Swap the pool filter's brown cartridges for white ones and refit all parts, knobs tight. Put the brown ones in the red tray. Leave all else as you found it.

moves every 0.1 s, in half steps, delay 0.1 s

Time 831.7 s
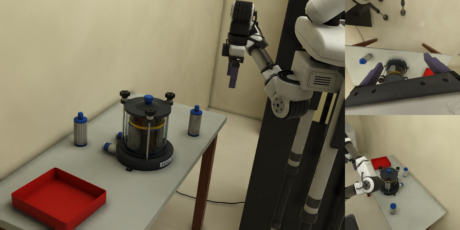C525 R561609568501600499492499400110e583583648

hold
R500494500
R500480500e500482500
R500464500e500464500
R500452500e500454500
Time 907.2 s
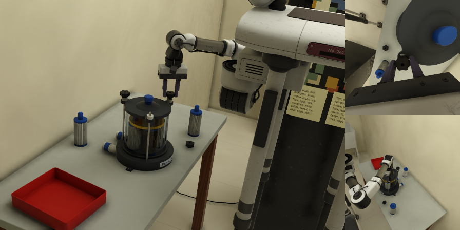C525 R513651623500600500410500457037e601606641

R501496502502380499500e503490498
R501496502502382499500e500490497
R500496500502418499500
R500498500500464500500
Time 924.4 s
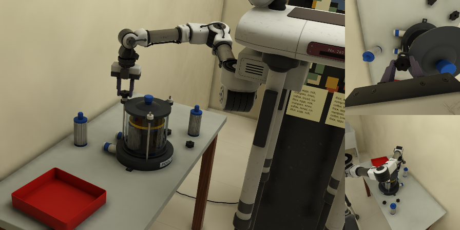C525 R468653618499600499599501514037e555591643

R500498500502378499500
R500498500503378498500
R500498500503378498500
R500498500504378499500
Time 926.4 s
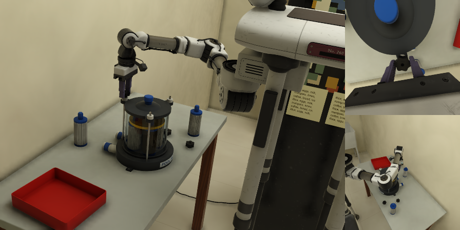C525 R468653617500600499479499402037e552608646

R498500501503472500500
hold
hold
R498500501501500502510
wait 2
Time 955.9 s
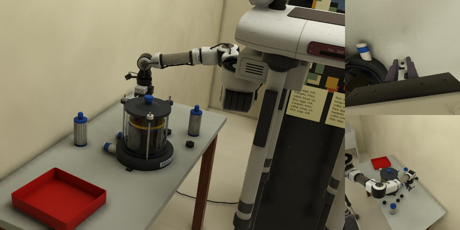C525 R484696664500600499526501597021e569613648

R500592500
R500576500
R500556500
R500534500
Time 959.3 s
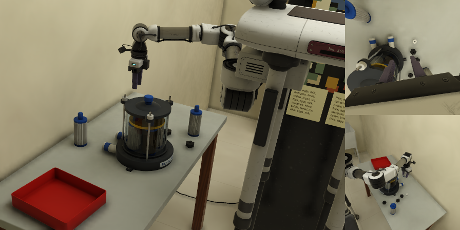C525 R475650640500600500526500597042e564587643

R466482397e450518502
R471496418
R480506445
R491516470
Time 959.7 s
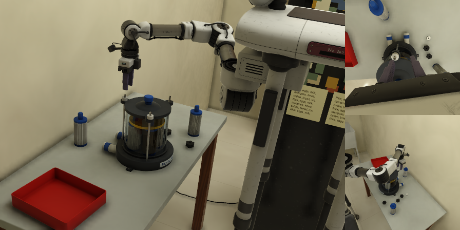C525 R468646620500600500526500597042e555589643

R497534490
R499552498
R498548501
R498532501500500500460
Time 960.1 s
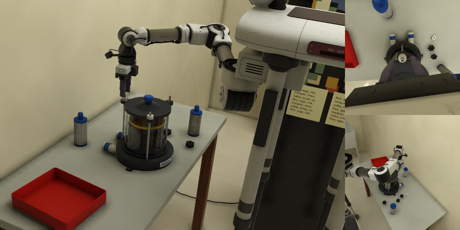C525 R468654617500600500526500597042e554592644

R500514500500500500460
R502504499500500500460
R500500500
R500500500500500500463
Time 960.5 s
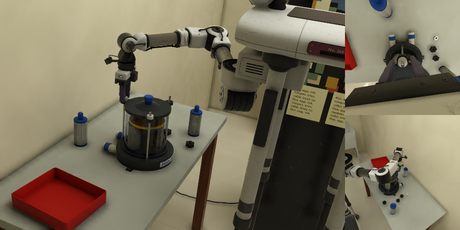C525 R468657617500600500526500597030e554593644

hold
R500500500
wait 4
R500486500
R500468500
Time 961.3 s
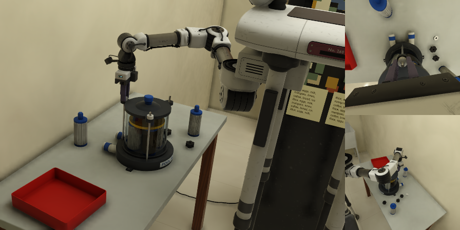C525 R468657617500600500526500597023e554593644

R500452500
R500446503
R497460512
R494482529
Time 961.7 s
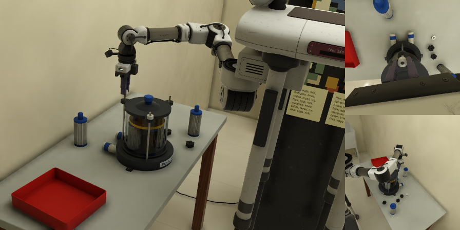C525 R467647618500600500526500597023e554588642

R486500559
R477510588
R470534610
R470558623501500502500
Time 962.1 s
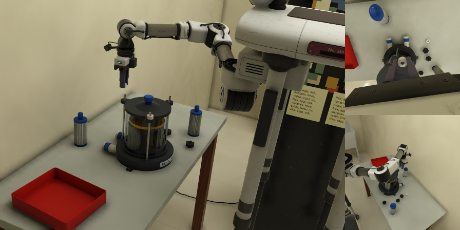C525 R464648632500600499526501597023e553592643

R469582628
R467594626
R470602613
R475602596
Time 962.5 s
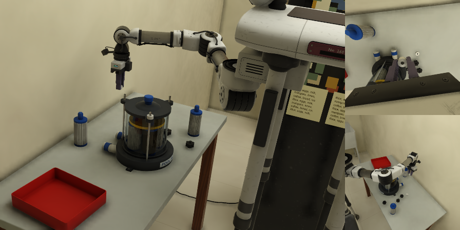C525 R457665657500600499526501596023e545604645

R483602566
R490602537
R494604516
R497602507
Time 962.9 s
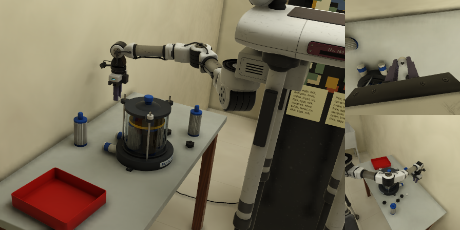C525 R454687669500600499526501596023e540616644

R498602501
R499598498
R500580500
R500560500
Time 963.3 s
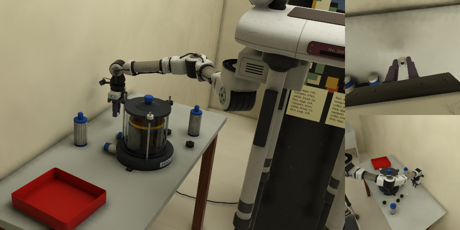C525 R454708669500600499526501597023e537627643

R500538500
R499522498
R498508501
hold
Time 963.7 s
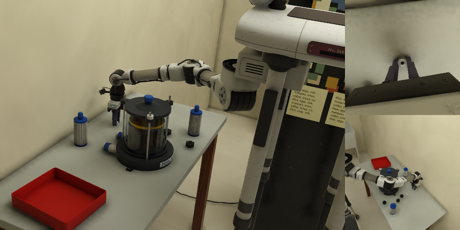C525 R454715669500600500526500597023e536630642

hold
R501502502500500500519
hold
hold
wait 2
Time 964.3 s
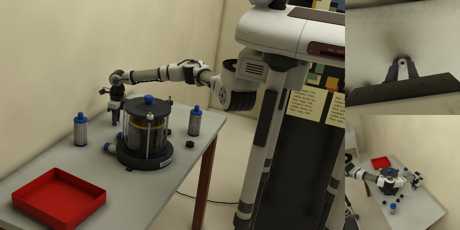C525 R454715669500600500526500596035e536630642

hold
hold
hold
R499484498
R500464497
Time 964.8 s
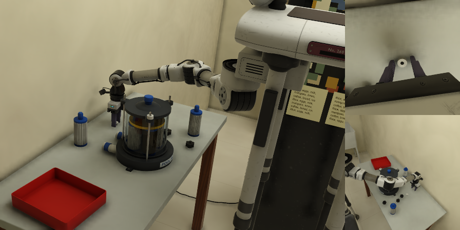C525 R454714669500600500526500597042e536629642

R502434499
R502412499
R500398500
R500396497
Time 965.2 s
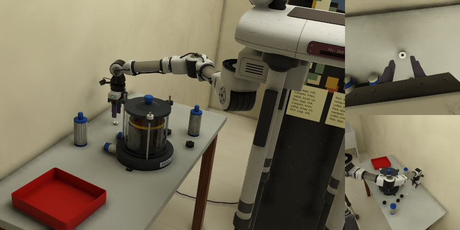C525 R454697669500600500526500596042e539620644

R505396489
R511396475e528448505
R524396448e542446507
R536398420
